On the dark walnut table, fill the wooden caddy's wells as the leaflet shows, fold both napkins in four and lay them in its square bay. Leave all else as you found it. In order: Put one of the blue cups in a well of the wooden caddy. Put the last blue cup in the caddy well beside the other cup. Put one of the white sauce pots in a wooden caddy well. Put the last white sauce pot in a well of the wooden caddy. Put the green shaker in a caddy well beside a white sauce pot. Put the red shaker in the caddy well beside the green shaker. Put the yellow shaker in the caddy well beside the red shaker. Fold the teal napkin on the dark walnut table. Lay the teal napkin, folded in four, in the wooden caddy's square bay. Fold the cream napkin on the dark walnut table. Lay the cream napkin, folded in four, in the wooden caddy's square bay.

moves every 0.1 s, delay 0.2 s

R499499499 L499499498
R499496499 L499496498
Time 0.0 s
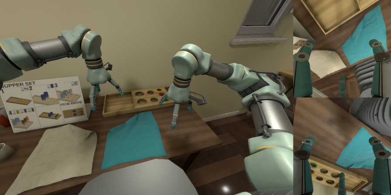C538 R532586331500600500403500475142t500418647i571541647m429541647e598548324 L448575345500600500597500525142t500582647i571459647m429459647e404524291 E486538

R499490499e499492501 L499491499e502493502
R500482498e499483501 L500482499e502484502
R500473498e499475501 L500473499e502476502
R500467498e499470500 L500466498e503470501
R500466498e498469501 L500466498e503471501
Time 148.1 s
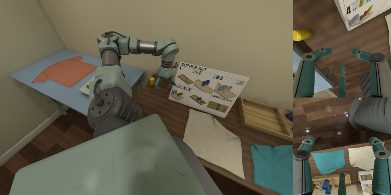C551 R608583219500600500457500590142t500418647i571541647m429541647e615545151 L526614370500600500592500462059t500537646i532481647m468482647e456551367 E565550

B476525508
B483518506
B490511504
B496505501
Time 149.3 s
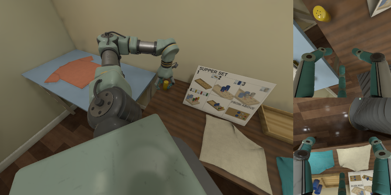C550 R608583219500600500457500590142t500418647i571541647m429541647e614545152 L525614370500600500592500462059t500537646i532481647m468482647e455551368 E565550

hold
hold
hold
L501500504
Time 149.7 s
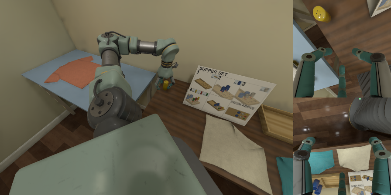C550 R608583219500600500457500590142t500418647i571541647m429541647e614545152 L525614370500600500592500462059t500537646i532481647m468482647e454551368 E565550

L504502511
L510506523
L515510534
L519513544
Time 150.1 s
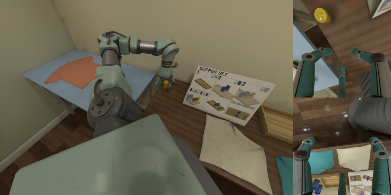C550 R608583219500600500457500590142t500418647i571541647m429541647e614545152 L526615373500600500592500462059t500537646i532481647m468482647e456550368 E565550

L521515550
L521514551
L520513547
L515510537
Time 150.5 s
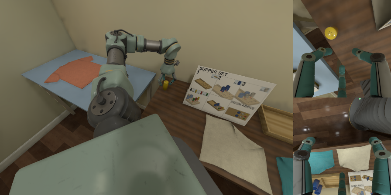C550 R608583219500600500457500590142t500418647i571541647m429541647e614545152 L533620389500600499592500462059t500537646i532481647m468482647e466549370 E565550

L510506525
L505502513
hold
L500499501
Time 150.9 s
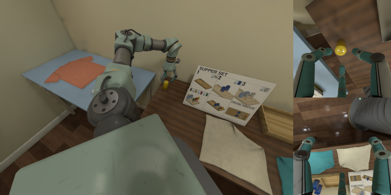C550 R608583219500600500457500590142t500418647i571541647m429541647e613545152 L537623399500600500592500462059t500537646i532481647m468482647e473549371 E565550

hold
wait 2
L500501498
L500506498
L499514498
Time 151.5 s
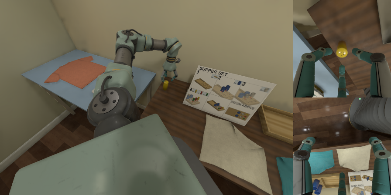C550 R608583219500600500457500590142t500418647i571541647m429541647e614545152 L537624400500600500592500462059t500537646i532481647m468482647e474549371 E565550

L499521499
L499525499
L499524499
L499518499
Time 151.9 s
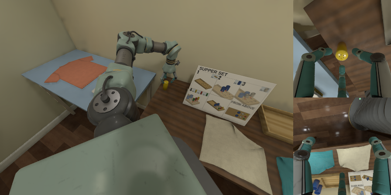C550 R608583219500600500457500590142t500418647i571541647m429541647e614545152 L537630400500600500592500462059t500537646i532481647m468482647e475551371 E565550

L499512498
hold
L500502498
L500499499
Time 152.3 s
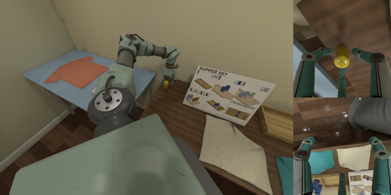C550 R608583219500600500457500590142t500418647i571541647m429541647e614545152 L537636400500600500592500462059t500537646i532481647m468482647e476553371 E565550

Lt500496500i496502500m504502500
Li496503500m505503500
Lt500496500i496503500
Lt500496500i496503500m505503500
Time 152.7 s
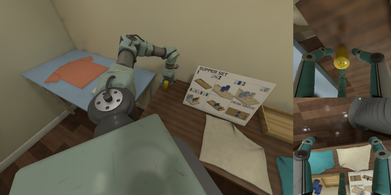C550 R608583219500600500457500590142t500418647i571541647m429541647e614545152 L537636400500600500592500462053t500534646i530483647m471483647e476554372 E565550

Lt500496500i496502500m505503500
Lt500496500i496502500
Lt500496500i496502500m505503500
Lt500496500i496502500m505503500
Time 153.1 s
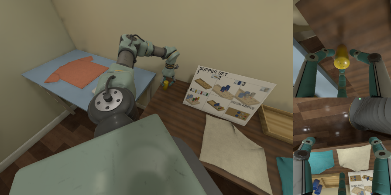C550 R608583219500600500457500590142t500418647i571541647m429541647e614545152 L537636400500600500592500462042t500530646i525486647m476486647e476554372 E565550

Lt500496500i496502500m505503500
Lt500496501i499500500m501500500
Lt500497499i495503498m506503498
Lt500489496i484509493m516509492
Lt500482491i475515486m525515485
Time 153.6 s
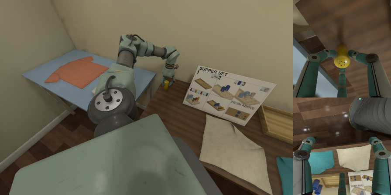C550 R608583219500600500457500590142t500418647i571541647m429541647e614545152 L537636400500600500592500462035t500525647i523487647m479488647e476554372 E565550

Lt500480490i473515484m527516483
hold
L500495498m526515484
L500491498
